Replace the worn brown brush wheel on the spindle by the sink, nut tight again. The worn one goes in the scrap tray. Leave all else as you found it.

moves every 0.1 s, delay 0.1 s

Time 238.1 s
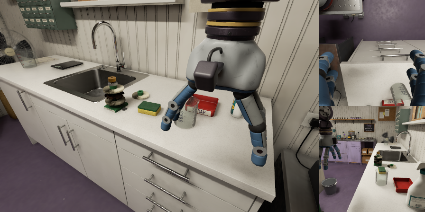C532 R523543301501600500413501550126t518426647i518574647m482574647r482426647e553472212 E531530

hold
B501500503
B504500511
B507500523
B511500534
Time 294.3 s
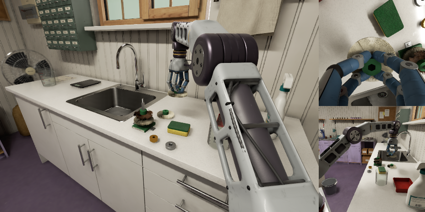C524 R525557427500600499423500436001t519492646i518509645m482509645r482490645e536511335 E486524

R529533510500495499500
R515546505500496499500
R505552502500496500500
R500552500501497500500t499507497i500490496m500490496r500510496
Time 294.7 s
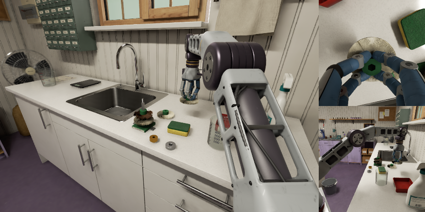C524 R538571432500600500429500430001t519492646i518509645m482509645r482490645e542514338 E486524

R500549500500497500500t499508496i500488495m500488495r500512495
R499535499t499509496i500487494m500487494r500513494
R500521500t499507496i500490495m500489495r500511495
R500508500t499506497i500491496m500491496r500509496
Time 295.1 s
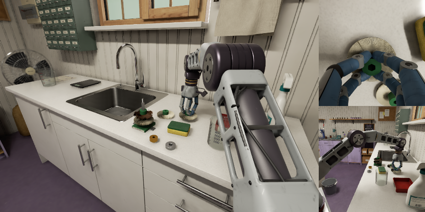C524 R538591432500600499432499427000t519492646i518508645m482509645r482491645e542515339 E486524

R500503500i500492497m500492497r500508497
hold
hold
Rt499505498
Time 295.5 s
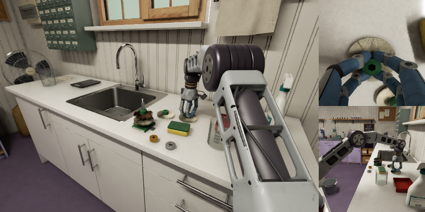C524 R538593432500600500432499427000t519492645i518509645m482509646r482491645e542515339 E486524

R500499500t499500499i500497498m500497498r500503498
Rt499491500i500507500m500507500r500493500
Rt500485501i500514501m500514501r500487501
Rt500485502i500516502m500515502r500486502
Rt500491501m500511501r500490501
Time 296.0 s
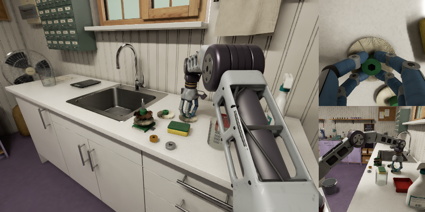C524 R538593432500600500432499427014t518484646i518514645m482515646r482485645e542515339 E486524

Rt500497500i500505500m500504500r500496500
R500497500i500501500r500499500
R500487500500501500500t500501500
R499474499500502500500
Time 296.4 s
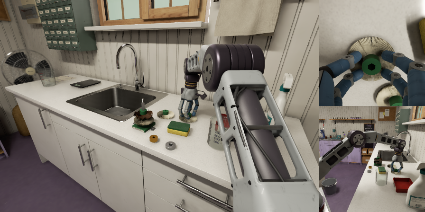C524 R538592432500600500432499427033t519475647i518525646m482524646r482476646e542515339 E486524

R494460498501504500500
R486453496500506500500
R474456492500507500500
R464465488500508500500
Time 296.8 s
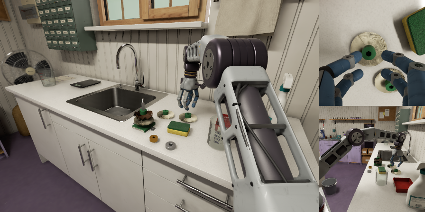C524 R536577431500600500427500431032t519476647i518524646m482524646r482476647e541512337 E486524

R456474485500508500500
R452483484499507500500
R449487483499506500500
R449489483500506500500
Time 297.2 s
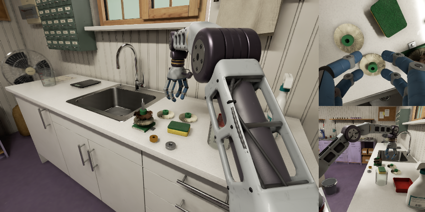C524 R518565425500600500420500440032t519476647i518524646m482524646r482476647e533507332 E486524

R449489483500506500500
R450489483499506501500
R451490484499506501500
R456493486500506500500
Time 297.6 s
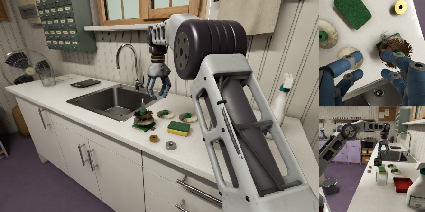C524 R496560417500600500415500447032t519476647i518524646m482524646r482476647e524505327 E486524

R469505490500504500500
R483519494
R493526498500501501500
R498524499
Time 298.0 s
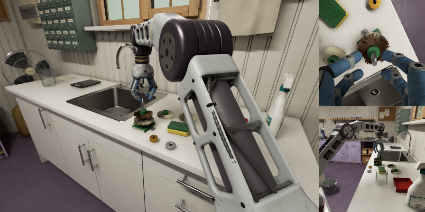C524 R482562412500600500412500453032t519476647i518524646m482524646r482476647e517505325 E486524

R500515500
hold
hold
hold
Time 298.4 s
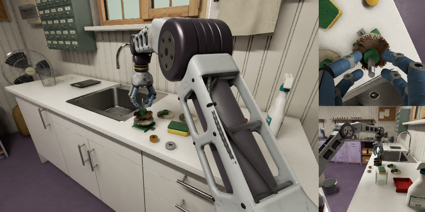C524 R482569412500600500412500453032t519476647i518524646m482524646r482476647e517504324 E486524

R501509500t500504500i500497500m500497500r500503500
R501518500t500505500i500495500m500495500r500505500
R500522501t500505500r500505500
R500518500500501500500t500505500i500495500m500495500r500505500
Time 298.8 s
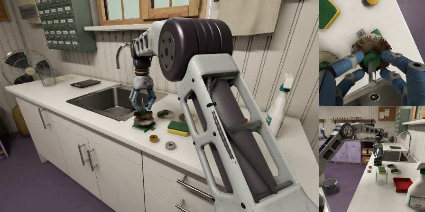C524 R482574412500600500412500453025t519480647i518521646m482521646r482479647e517504324 E486524

R500511500t500505500i500495500m500495500r500505500
Rt500505500i500495500r500505500
Rt500505500i500495500m500495500r500505500
Rt500505500i500495500m500495500r500505500
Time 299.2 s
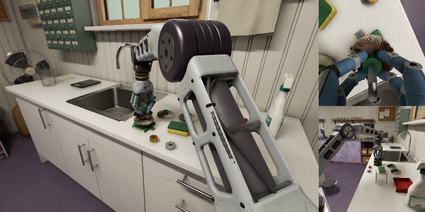C524 R482578412500600500411500454013t519486647i518516646m482516646r482485647e517505325 E486524

Rt500505500i500495500m500495500r500505500
Rt500503500i500495500m500495500r500505500
Rt500500499i500495500m500500499r500505500
Rt500504498i500495498m500495498r500505498
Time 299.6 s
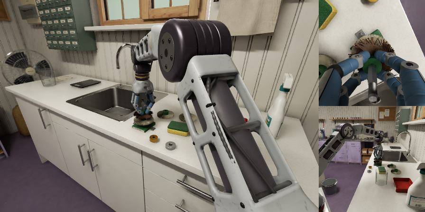C524 R482578412500600500411500454006t519490647i518512647m482512647r482489647e517505325 E486524

Rt500509496i500489495m500489495r500511495
Ri500489494m500488495r500511494
R500500500500497500500
R500500500500495500500t499507497i500489495m500490496r500510495
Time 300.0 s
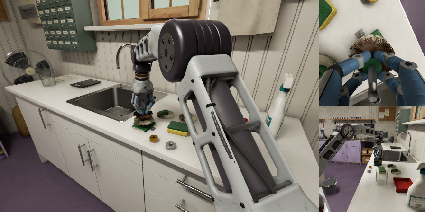C524 R482578412500600500412500453001t519492646i518510646m482510646r482491646e517505325 E486524

R500498500i500490496
R500494500
R500484500
R500472500
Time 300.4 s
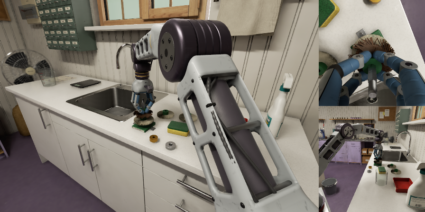C524 R482576412500600500413500450001t519492646i518510646m482510645r482491646e517505325 E486524

R500458500
R500451500t499508497i500488495m500489496r500511495
R502454500t499509496i500486494m500487495r500513494
R506465500t499510495i500485493m500486494r500515493
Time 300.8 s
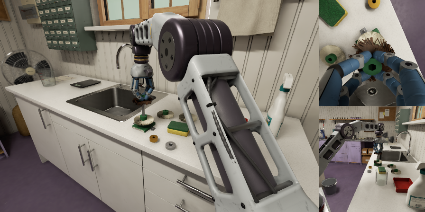C524 R482558412500600500413500450001t519493646i518510646m482509646r482492646e517505325 E486524

R518482499m500486493
R532497499
R545505499
R552509499
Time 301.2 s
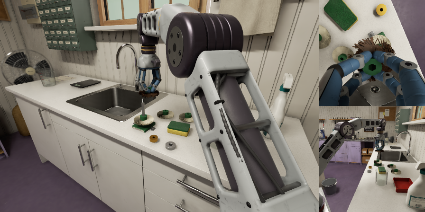C524 R492552412500600500413500450000t519493646i518509646m482509645r482492646e521503324 E486524

R555510499t499509496i500487494m500488495r500513494
R554510499t499510496i500485493m500486494r500514493
R554509498t499508496i500488494m500488495r500512494
R555509498t499509496i500486494m500487494r500514494
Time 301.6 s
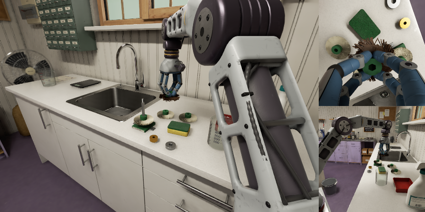C524 R515556412499600500413499450000t519493646i518509646m482509645r482492646e532497320 E486524

R555509499500500499500t499508496i500488494m500488495r500512494
R554509499t499507497i500489496m500490496r500510496
R554510499i500490496m500491496
R555510498
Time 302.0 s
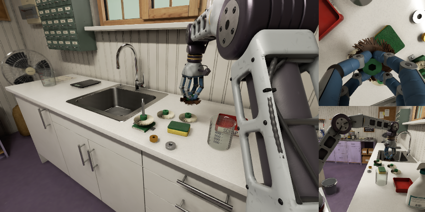C524 R539560412500600500413500450001t519493646i518509646m482509646r482492646e542494318 E486524

R555509498
R554509499
R554510499
R554509499
